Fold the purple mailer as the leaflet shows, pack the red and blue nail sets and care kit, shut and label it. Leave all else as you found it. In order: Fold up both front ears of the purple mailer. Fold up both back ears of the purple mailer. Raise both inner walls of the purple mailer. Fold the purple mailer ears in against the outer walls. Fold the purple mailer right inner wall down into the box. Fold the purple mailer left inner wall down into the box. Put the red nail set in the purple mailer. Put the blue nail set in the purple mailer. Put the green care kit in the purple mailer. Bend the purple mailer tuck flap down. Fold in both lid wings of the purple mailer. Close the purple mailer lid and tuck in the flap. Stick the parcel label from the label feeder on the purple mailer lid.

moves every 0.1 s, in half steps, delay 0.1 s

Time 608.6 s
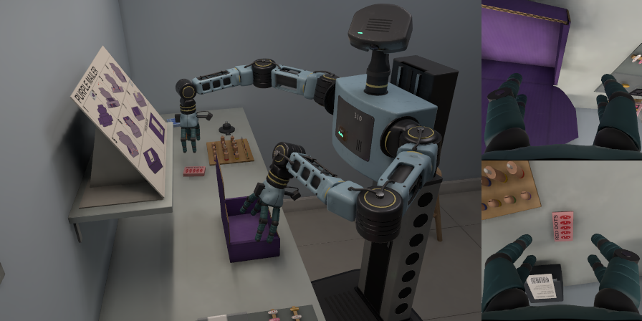C530 R445684612500600500494500400085t519449631i519551631m481551631r481449631e519623634 L505684481459590486531500405111t518566631i519434631m481434631r481566631e569635424

hold
R501562496
R500614493
R500612493
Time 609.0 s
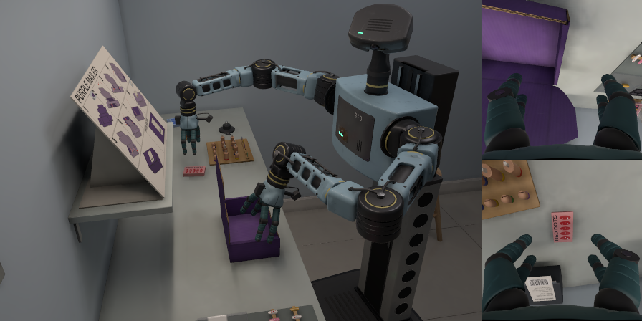C530 R445689611500600500495500400085t519449631i519551631m481551631r481449631e519623633 L505683481459590486531500405111t518566631i519434631m481434631r481566631e569635424

R501564496
hold
hold
hold
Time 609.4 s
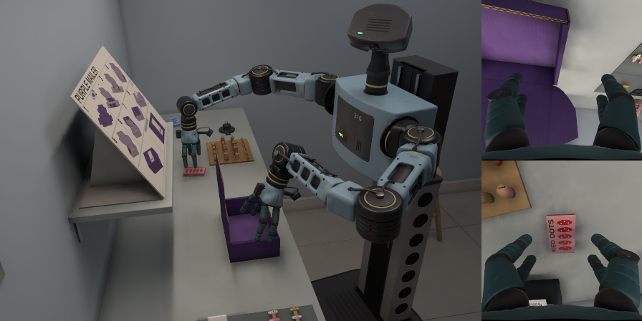C530 R445700611500600500495500400085t519449631i519551631m481551631r481449631e517628631 L504684481459590486531500405111t518566631i519434631m481434631r481566631e569635424

hold
hold
R500528500500498500500t500506500i500495500m500495500r500505500
R500556500500494500500
R500564500t500506500
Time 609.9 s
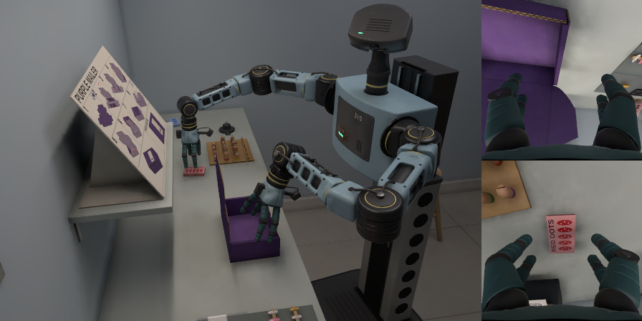C530 R445701611500600500495500400084t519450631i519551631m481550631r481450631e517629631 L505684481459590486531500405111t518566631i519434631m481434631r481566631e569635424

R500552500t500506500i500495500m500495500r500505500
R501538498t500506500i500495500m500495500r500505500
R503532499t500506500i500495500m500495500r500505500
R503520499t500505500i500495500m500495500r500505500
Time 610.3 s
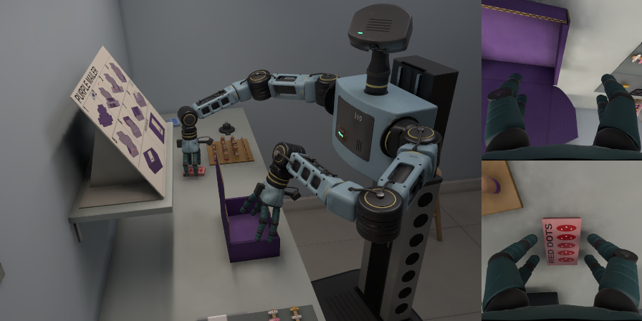C530 R444711611500600499497499400070t519458631i519545631m481544631r481456631e516633629 L504684481459590486531500405111t518566631i519434631m481434631r481566631e569635424

R503510499t500505500i500495500m500495500r500505500
Rt500505500i500495500m500495500r500505500e494496494
Rt500505500i500495500m500495500r500505500
Rt500505500i500495500m500495500r500505500
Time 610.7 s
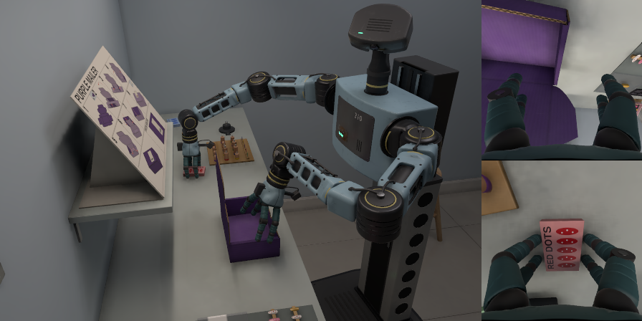C530 R444714611500600500497500400059t519464631i519539631m481539631r481460631e515634628 L505683481459590486531500405111t518566631i519434631m481434631r481566631e569635424

Rt500505500i500495500m500495500r500505500
Rt500501500i500495500m500495500r500505500
Rt500499500i500500499m500499500r500505500
R503500499r500505500
